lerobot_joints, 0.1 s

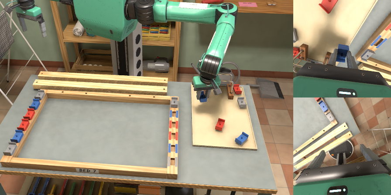R joints 115 36 -89 110 -66 98 -105, 486 -120 321, 0 0 -100, 0 -100 0, 110. L joints 77 105 -84 100 -82 93 30, 318 669 104, -17 -12 -98, 58 -82 0, 29. Torso joints 593. Base. Camera 1377 935 1012, -67 -35 -65, -46 89 0
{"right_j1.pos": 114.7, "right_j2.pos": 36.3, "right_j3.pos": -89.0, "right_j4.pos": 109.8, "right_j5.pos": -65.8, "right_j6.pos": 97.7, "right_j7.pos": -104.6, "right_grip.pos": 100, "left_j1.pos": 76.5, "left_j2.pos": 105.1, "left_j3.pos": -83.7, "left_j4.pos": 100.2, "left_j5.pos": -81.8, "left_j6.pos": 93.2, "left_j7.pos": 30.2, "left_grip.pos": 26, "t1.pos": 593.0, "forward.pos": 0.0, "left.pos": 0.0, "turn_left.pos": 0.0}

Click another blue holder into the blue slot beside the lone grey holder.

{"right_j1.pos": 114.6, "right_j2.pos": 36.3, "right_j3.pos": -89.1, "right_j4.pos": 109.9, "right_j5.pos": -65.9, "right_j6.pos": 97.5, "right_j7.pos": -104.6, "right_grip.pos": 100, "left_j1.pos": 76.9, "left_j2.pos": 99.3, "left_j3.pos": -82.5, "left_j4.pos": 101.5, "left_j5.pos": -82.6, "left_j6.pos": 94.4, "left_j7.pos": 32.6, "left_grip.pos": 17, "t1.pos": 594.3, "forward.pos": 0.0, "left.pos": 0.1, "turn_left.pos": 0.0}
